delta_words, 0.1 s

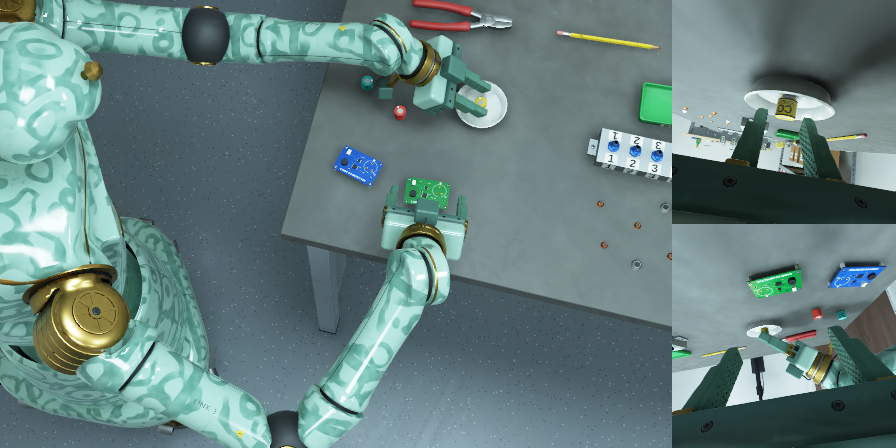R 113 1374 498, 13 65 75, -99 0 17, 90. L 210 1449 698, 76 63 -13, 18 -1 98, 34. Camera 1485, -2 95 32, 100 2 0

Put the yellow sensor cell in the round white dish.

R right 0 tipaway 0 L left 9 up 25 away 2 tipaway 0 open 5
